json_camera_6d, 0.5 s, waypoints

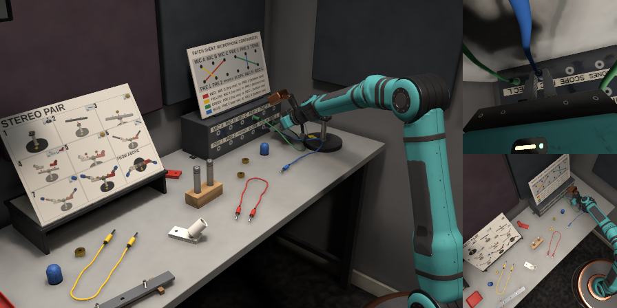R 180 -106 1878, -61 30 74, -65 34 -68, 13. Base. Camera 790, 0 -90 -45
{"arm": {"position": [0.180, -0.106, 1.878], "rotation": [0.453, 0.891, 0.004, -0.654, 0.335, -0.678], "gripper": 0.013}, "base": [0.000, 0.000, 0.000]}

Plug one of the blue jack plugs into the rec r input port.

{"arm": {"position": [0.169, -0.110, 1.887], "rotation": [0.451, 0.893, 0.007, -0.656, 0.337, -0.676], "gripper": 0.000}, "base": [0.000, 0.000, 0.000]}
